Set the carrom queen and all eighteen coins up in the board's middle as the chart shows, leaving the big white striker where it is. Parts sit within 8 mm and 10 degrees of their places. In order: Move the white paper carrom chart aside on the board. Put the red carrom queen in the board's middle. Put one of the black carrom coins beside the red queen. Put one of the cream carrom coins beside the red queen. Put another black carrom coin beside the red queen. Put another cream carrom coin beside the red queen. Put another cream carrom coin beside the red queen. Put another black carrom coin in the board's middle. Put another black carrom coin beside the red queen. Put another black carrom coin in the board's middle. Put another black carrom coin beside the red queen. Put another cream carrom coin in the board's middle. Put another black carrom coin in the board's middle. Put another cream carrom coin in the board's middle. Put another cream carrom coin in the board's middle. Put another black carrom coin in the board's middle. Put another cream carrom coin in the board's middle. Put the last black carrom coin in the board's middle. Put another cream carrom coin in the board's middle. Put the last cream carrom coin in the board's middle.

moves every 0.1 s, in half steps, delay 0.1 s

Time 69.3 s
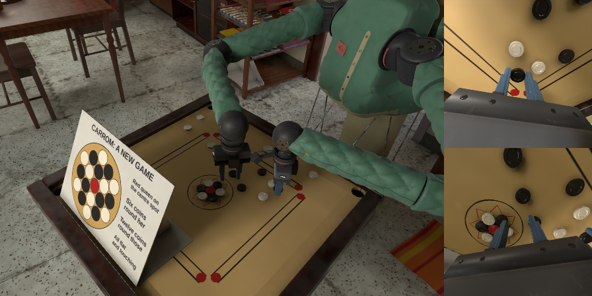C541 R515693444499600500599501515042e501643570 L549693426500600500511500599030e662642372

R534498611501512498500 L442498503499486502500e438514510
R536498612501512498500 L434496501499486502500e436514511
R534504604501512498500 L427496501499486502500e429516514
R529510592501512498500 L423498501500486500500e423516517
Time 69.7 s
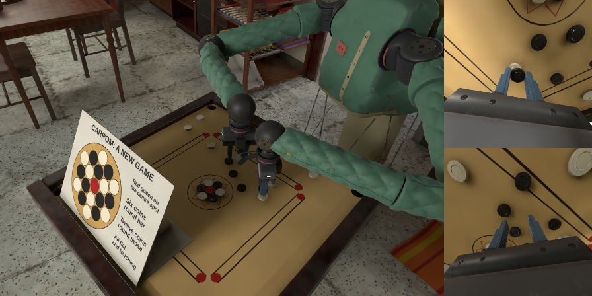C541 R522693466499600500600501506042e496646589 L536693426500600500501500600030e650644374

R522514569501512498500 L416498501500486500500
R515512549501510498500 L407496500499486502500
R509508528 L398496503499486502500
R504504516 L392496501499486502500
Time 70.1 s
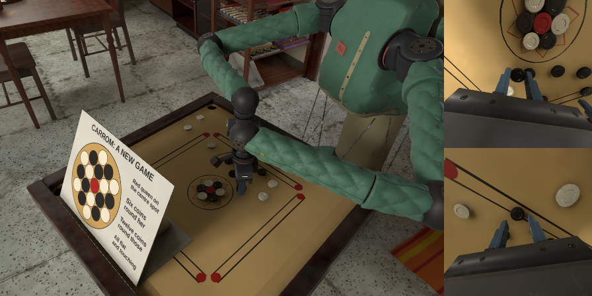C541 R525696476500600500600500500042e494649598 L517693426500600500491500600030e633647378

R503500507 L388496501499486502500
L392496501499486502500e397506544
L400500504499486502500e406504544
L410506502499486502500e416504543
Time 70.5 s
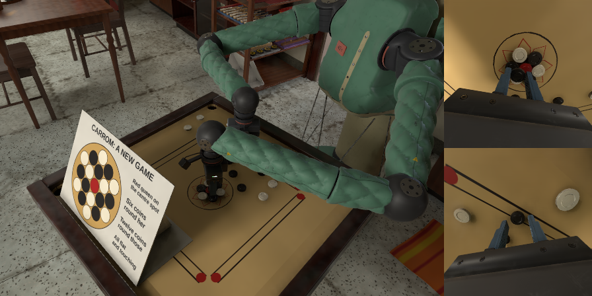C541 R525697477500600500600500500042e494649599 L494694426501600500481500598030e614647386

L432510501499486502500
L453512500499488502500
L474508501
L487502502
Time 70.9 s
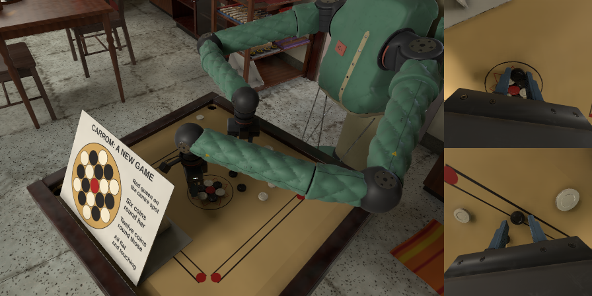C541 R525697477500600500600500500042e495649599 L483696425500600500473500596030e605648391

hold
hold
hold
R501506505 L503506502
R500514507 L505514503
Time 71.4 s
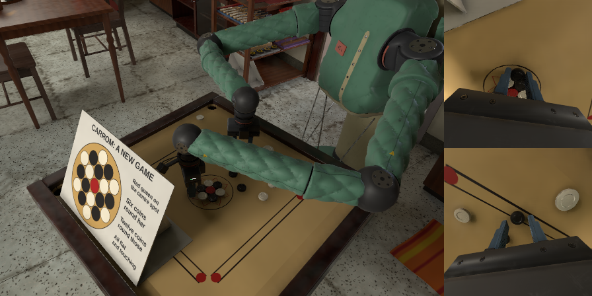C541 R525698477500600500600500500042e495650599 L483698425500600500473500596030e604649392

R500516507 L507516504
R500510504 L505508503
R501504503 L505504503
hold
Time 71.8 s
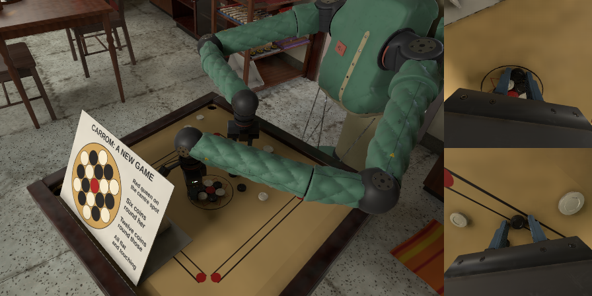C541 R525700478500600500600500500042e495651600 L484700426500600500473500596030e605650391

R502498501
hold
R501498503500502500481 L501496503500498500514
L502496501500498500512
hold
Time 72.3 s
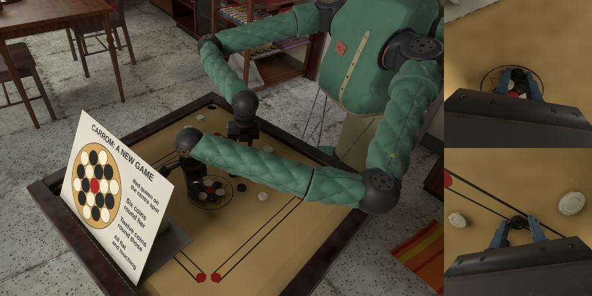C541 R525700478500600500600500499042e495651600 L484700426500600500473500596043e605650391

hold
hold
hold
R502490501 L499490502
R502478501 L499478502
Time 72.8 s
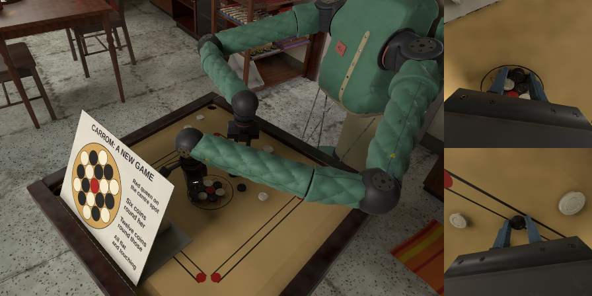C541 R525700478500600500600500499030e495651600 L484700426500600500473500596042e606650391

R500470500 L502466501500502500500
R500470500 L511462497498504499500
R500474500 L529464490498506499500
R499480497 L554468479500510500500
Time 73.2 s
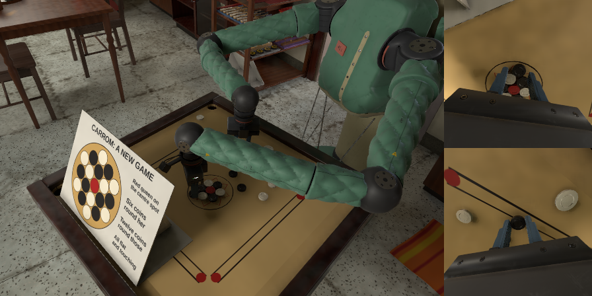C541 R525694478500600500600500499030e494648599 L486694424500600499475501597042e607648390

R496486491500502500500 L579474473500512500500
R493492484 L596482471500514500500e582494460
R489496479499504502500 L607490477500516500500e589492460
R486498473499506502500 L611494482500516500500e591492464
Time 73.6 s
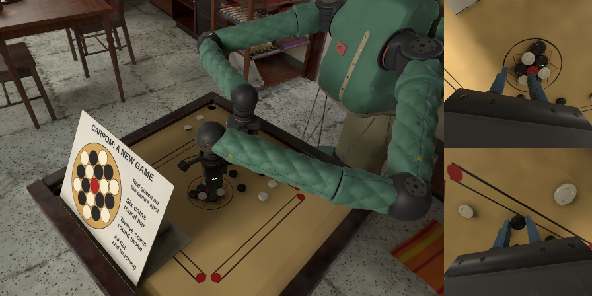C541 R524693474500600500600500497030e494647597 L504690419499600499485500599042e624645381

R482498464500508500500 L614494488501516498500
R477496456500508500500 L611496496501516498500
R471496443499506502500 L614500505501516498500
R466496431499506502500 L613500514500516500500
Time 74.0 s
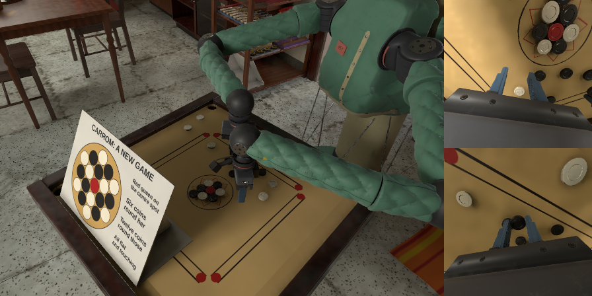C541 R519693465500600501600500492030e496647589 L527690417500600500496500600042e646643375

R463496425499506502500 L611498521500516500500
R462498424500508500500 L612498527501516498500e584484487
R462498424497508501500 L608498534501516498500e578480490
R460498423497508501500 L607500543501516498500
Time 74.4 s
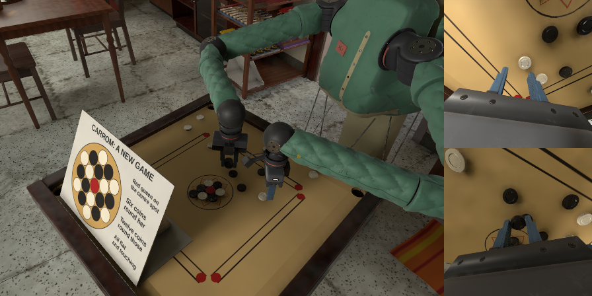C541 R511693449500600501599500487030e499645574 L550690422499600500507500600042e665639371

R460496423499506502500 L603500550501516498500
R461494421499506502500 L602500556501516498500
R461496421499506502500 L598502563500516500500
R460496423499508502500 L591504570500516500500
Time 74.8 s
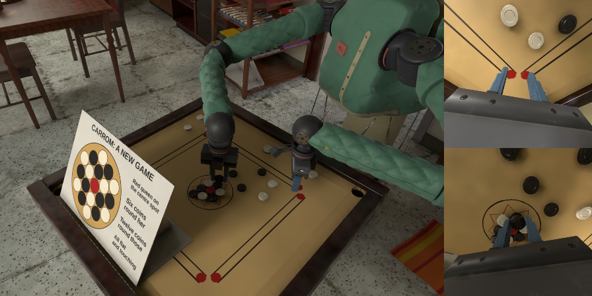C541 R503693433500600501598500483030e505642559 L570691433499600500519500598042e680636371

R463500425499508502500 L583506572501514498500
R466506431497506501500 L571510568501514498500
R472510446497506501500 L554514558501510498500
R479510462499506502500 L536518542500506500500e504502500
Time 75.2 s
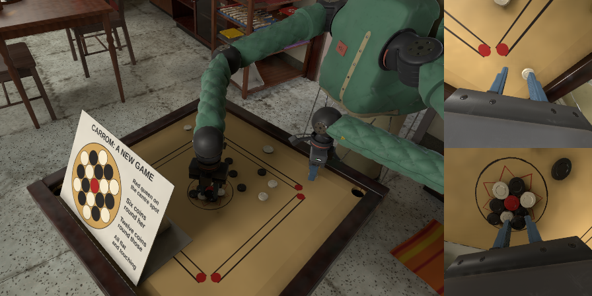C541 R496695418501600500597499478030e513640544 L585694446500600500528500596042e685636371

R487508476499504502500 L519516527
R494506487499502502500 L508510514
L503504507
hold
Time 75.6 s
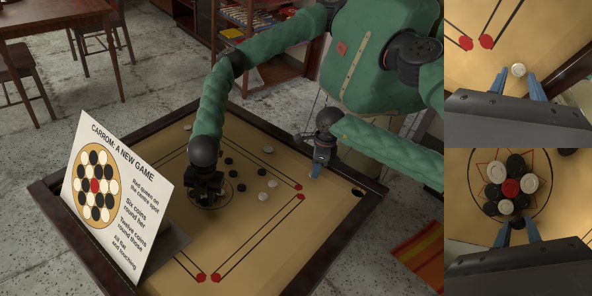C541 R494697414500600500597500476030e516640540 L587697449500600500529500596042e685636371

hold
hold
R502504504
R503512507
R502514508
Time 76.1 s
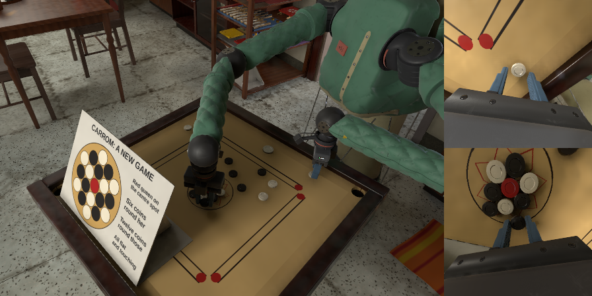C541 R494698415500600500597500476030e516640540 L587697449500600500529500596042e685636371

R502510508
R502506508
R501502505500500500514
R501498503500500500512
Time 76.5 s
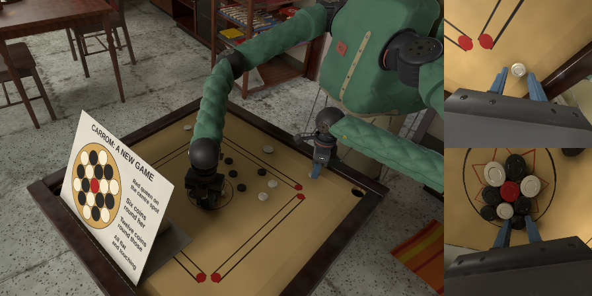C541 R494700416500600500597500476030e515642541 L587697449500600500529500596042e685636371

hold
hold
R502494504
R501484503
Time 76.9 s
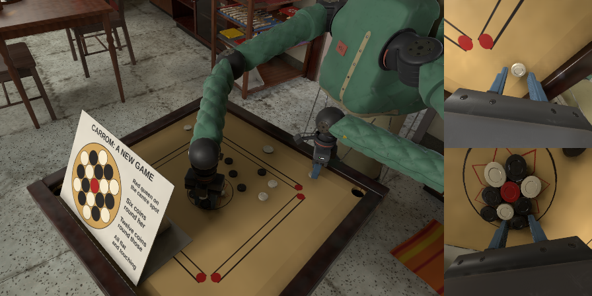C541 R494700416500600500597500476042e515642541 L587697449500600500529500596042e685636371

R501472503
R507468511
R518472525
R528476542
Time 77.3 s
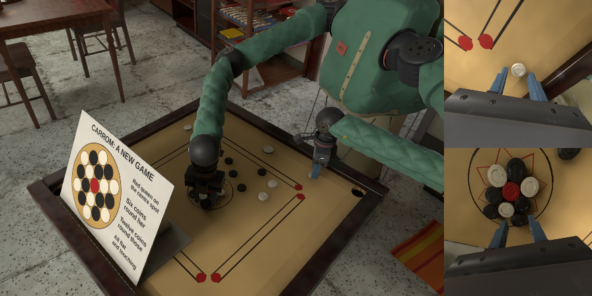C541 R495696417500600500597500476042e513640544 L587697449500600500529500596042e685636371

R537480555
R545488569e472522555
R549494574e474528559
R554498578
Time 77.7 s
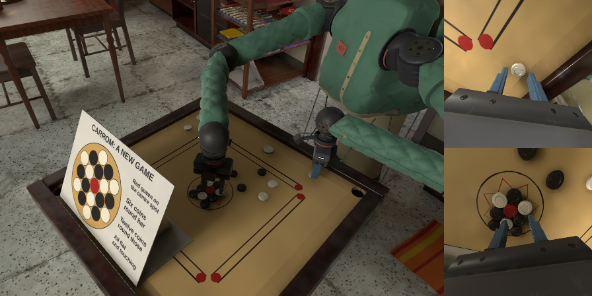C541 R503693429499600500597501476042e506642558 L587697449500600500529500596042e685636371

R553498576
R550504572
R543508565
R535512551
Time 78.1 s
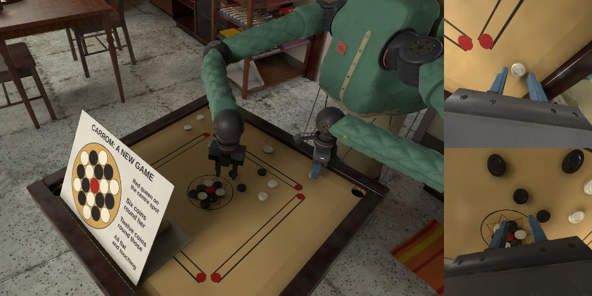C541 R514694445499600500597501476042e501646571 L587697449500600500529500596042e686636371

R525512536
R516510521
R507504511
hold
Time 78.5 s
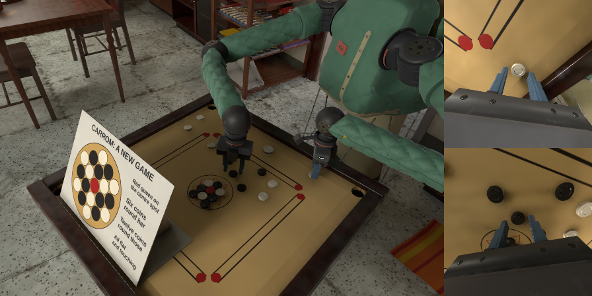C541 R517696449500600500597500476042e500648575 L587697449500600500529500596042e686636371

hold
hold
R501506505
R502516508
R500518507
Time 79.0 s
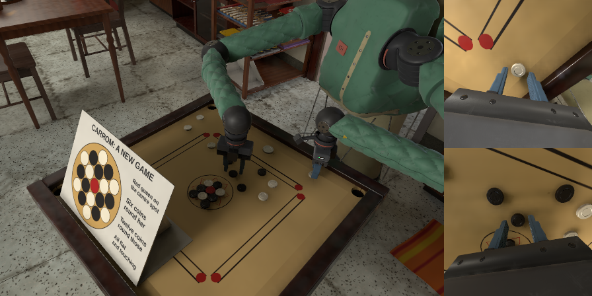C541 R517698450500600500597500476042e500649575 L587697449500600500529500596042e685636371

R500510504
R501502503
hold
R501498503500500500481
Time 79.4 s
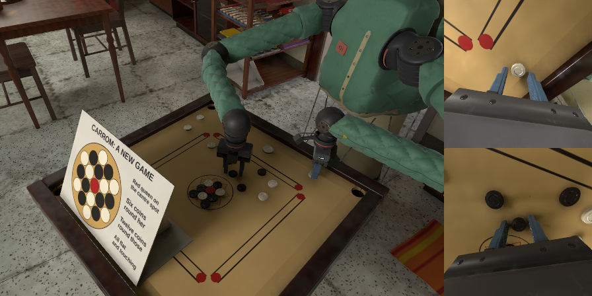C541 R517700451500600500597500476042e500650576 L587697449500600500529500596042e686636371

R501498503
hold
hold
R502494501
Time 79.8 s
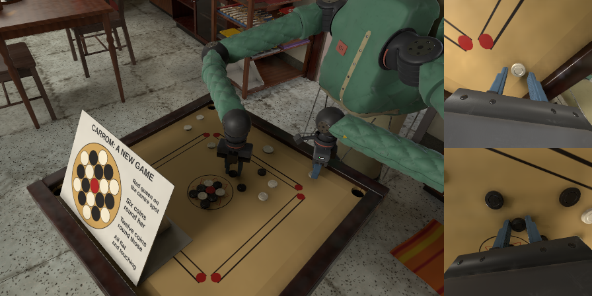C541 R517700451500600500597500476030e500650576 L587697449500600500529500596042e686636371

R502484501
R499472502500500500492
R488468497
R472472493
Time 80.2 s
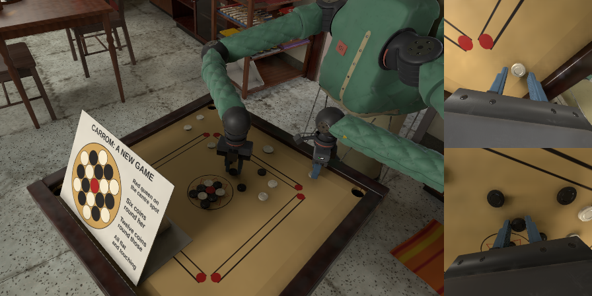C541 R516696450500600500597500476030e500648575 L587697449500600500529500596042e686636371

R451482485
R435494480
R441504481
R457508486
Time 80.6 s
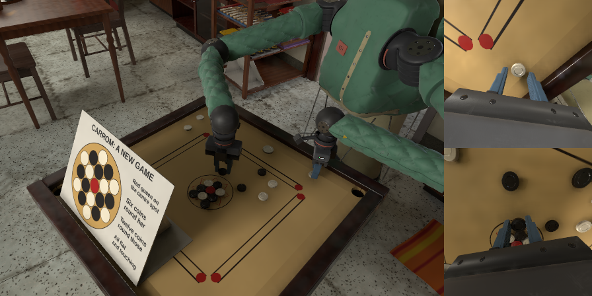C541 R505695447500600501597500476030e500645573 L587697449500600500529500596042e686636371

R479506492
R490502497
R497500501
hold
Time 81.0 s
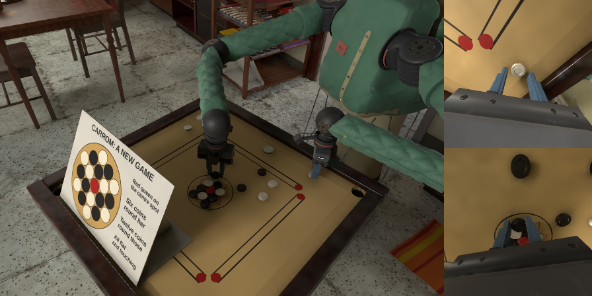C541 R502697445500600500597500476030e500645572 L587697449500600500529500596042e686636371

hold
hold
R501504503 L501506503
R502512501 L501512503
R502516501 L501514503
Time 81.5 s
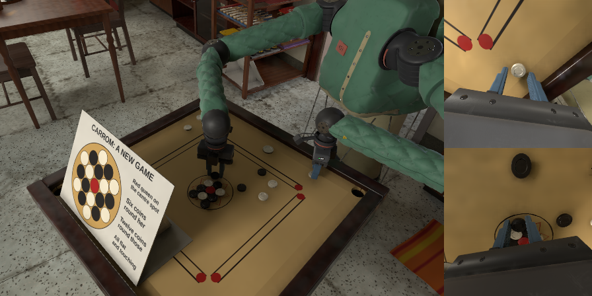C541 R502699445500600501597500476030e500646572 L587699449500600500529500596042e685637372

R501510498 L502510501
R499504497 L502506501
R501500498
hold
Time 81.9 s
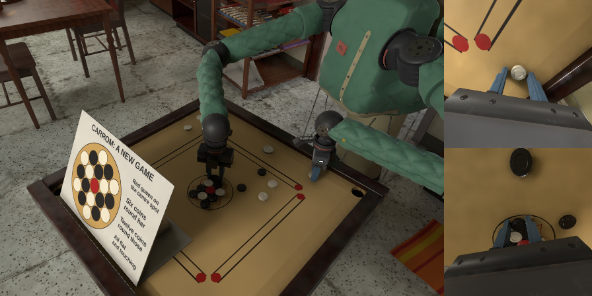C541 R501700444500600501597500476030e501647571 L587700449500600500529500596042e686637372

R501498503498500499515 L501498503500500500481
R501498503498500499512
hold
hold
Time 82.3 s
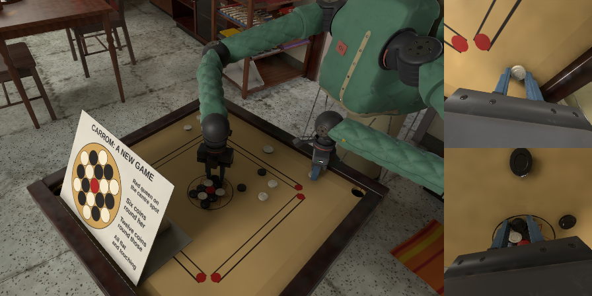C541 R502700445500600500597500476042e501647571 L587700449500600500529500596030e686637372

R501496503 L499494502
R501484503 L499484502
R500472507 L499474502
R498466520500496500500 L489468496500504500500
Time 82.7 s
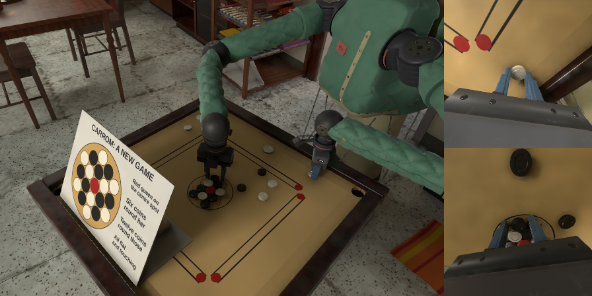C541 R501698445500600500597500476042e500646572 L587698449500600500529500596030e685637372

R494472538500492500500 L471470490500508500500
R489478561500488500500 L449476479500512500500
R484482581500486500500 L432484474498512499500
R480488600500484500500e478506587 L415490466498514499500
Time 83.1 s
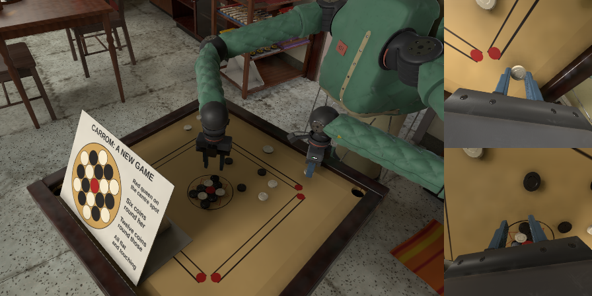C541 R499694456500600500599500483042e497644583 L578693445500600500536500593030e679637371

R479492611500484500500e481512598 L407494461499514502500
R479496613500484500500 L405496460499514502500
R479496618500484500500 L403496459499514502500e430516505
R480498616501484498500 L402498461499514502500e426514507
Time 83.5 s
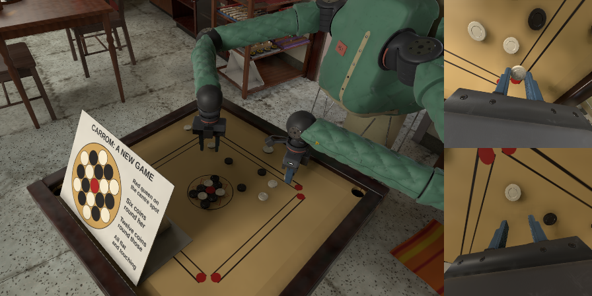C541 R495693478499600499600501495042e493645605 L558693437500600500545500589030e666641372

R477498617501484498500 L403498459499514502500e424516511
R478498615501484498500 L405496460499514502500e426514512
R477498617500484500500 L403496459499514502500e422514514
R479496613500484500500 L403496459497514501500e421514516
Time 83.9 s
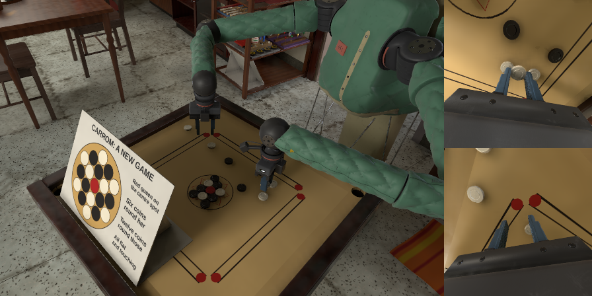C541 R490693502500600499600500506042e493644629 L538693428500600501554499584030e652643373

R478498612503484499500 L403496459497514501500e420512518
R480502604503484499500 L405496460499514502500e421510520
R483508592500486500500 L407498461499514502500e422508521
R487512573500486500500 L410502463499514502500e423510524
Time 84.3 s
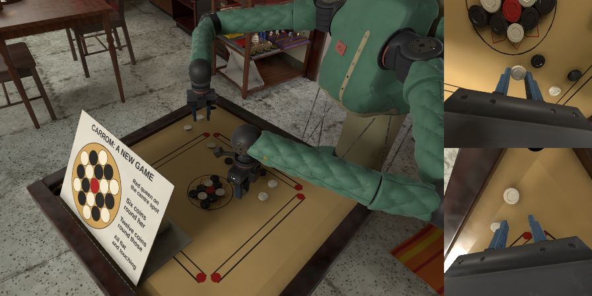C541 R485694526499600500598501518042e496642649 L516693418500600500563500578030e637644377

R492514553500488500500 L419508468499514502500e430510524
R497508528500492500500 L441512474499512502500
R498504515 L461512484499510502500
L477508491499506502500
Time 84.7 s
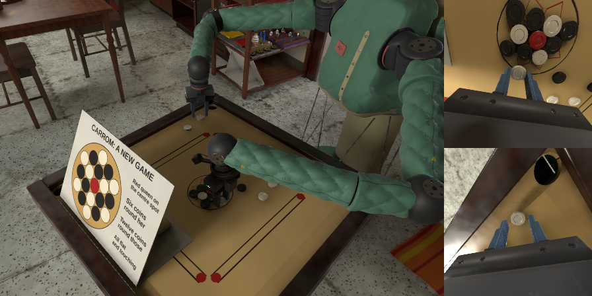C541 R484697531500600500597501523042e498642657 L505696413500600501569500573030e627645380

L490502497
L498498499
hold
hold
hold
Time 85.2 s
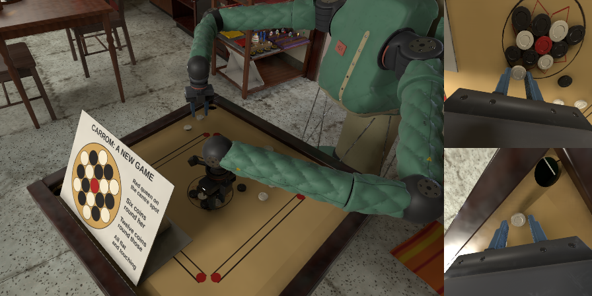C541 R484697531500600500597500523042e498642657 L504697413500600500570500572030e626645380

hold
R503498499
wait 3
L499506502
L498514503
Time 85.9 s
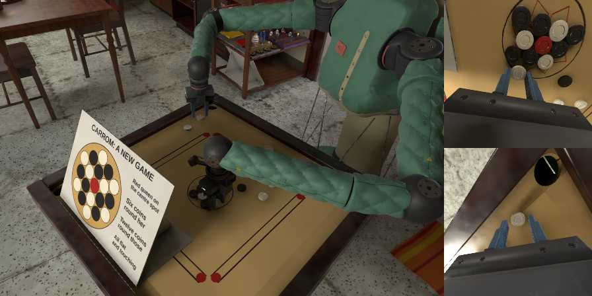C541 R484697531500600500597500523042e498643656 L504697413500600500569500572030e626646381

L497514505
L497510505
hold
L500502504500502500515
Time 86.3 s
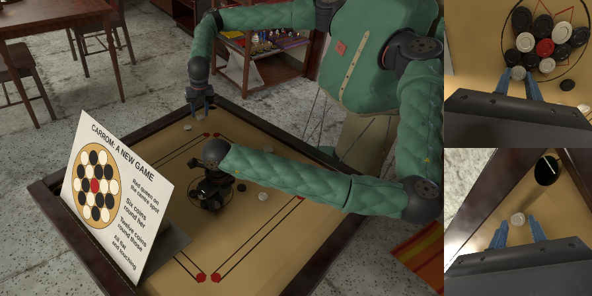C541 R484697531500600500597500523042e498643656 L503700413500600500569500572030e625647381

L501498503500502500512
L501498503
hold
L501494503
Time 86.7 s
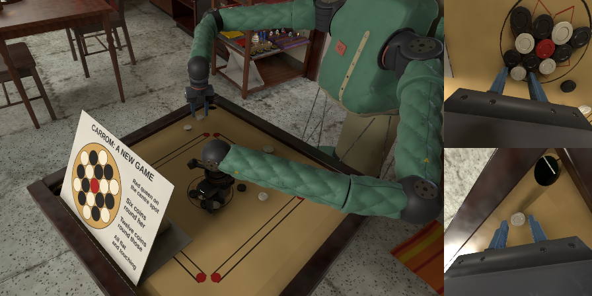C541 R484697531500600500597500523042e498643656 L503700413500600500570500571042e625647381

L502484501
L506472501500498500500
L516468512500494500500
L529470526500488500500
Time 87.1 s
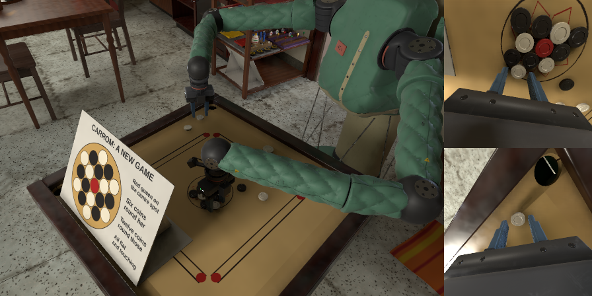C541 R484697531500600500597500523042e498643656 L503697413500600500569500572042e626646381

L547476542500482500500
L562482556500478500500e527498490
L571494565500478500500
L568504561500480500500
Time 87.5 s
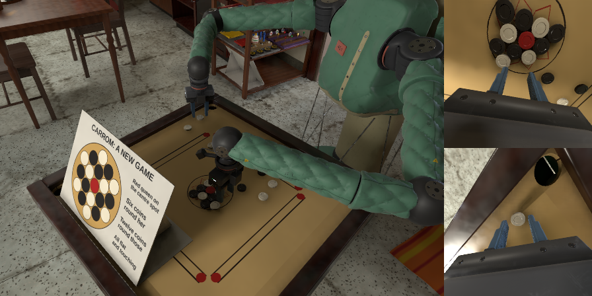C541 R484697531500600500597500523042e498643656 L515693424499600500558501581042e633645378

L555514552501480498500
L541514536501482498500
L522508522
L512504512500496500500
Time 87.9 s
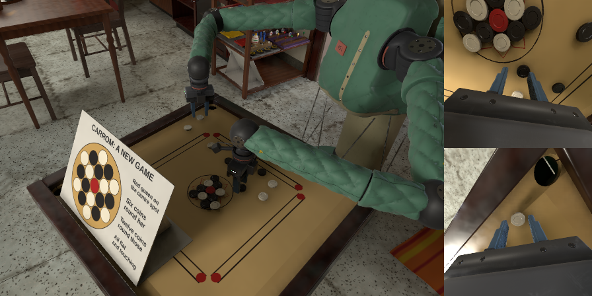C541 R484697531500600500597500523042e498643656 L524696432500600500548500588042e638647377

hold
L502498504
hold
hold
L502506504
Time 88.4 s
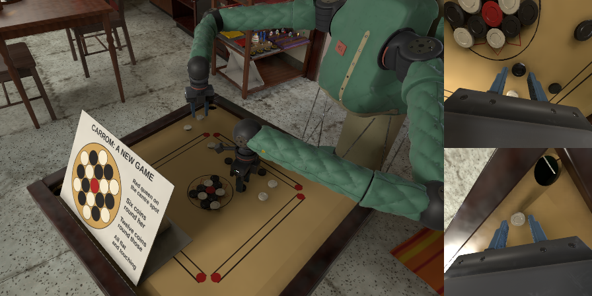C541 R484697531500600500597500523042e498643656 L524697433500600500548500588042e638647377

L502514504
L502516504
L502510501
L502504501
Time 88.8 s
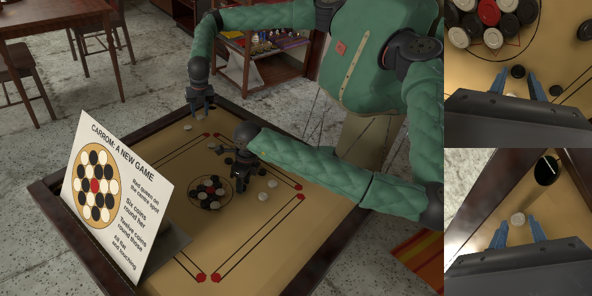C541 R484697531500600500597500523042e498643656 L525700433500600500548500588042e638649377

hold
L501496503500500500481
hold
hold
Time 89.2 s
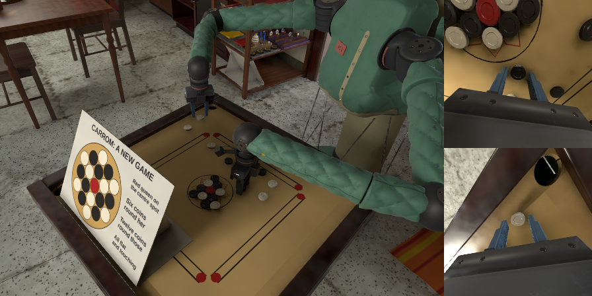C541 R484697531500600500597500523042e498643656 L525700433500600500548500588031e638649377

hold
L502496501
L502484501
L498472499500498500500
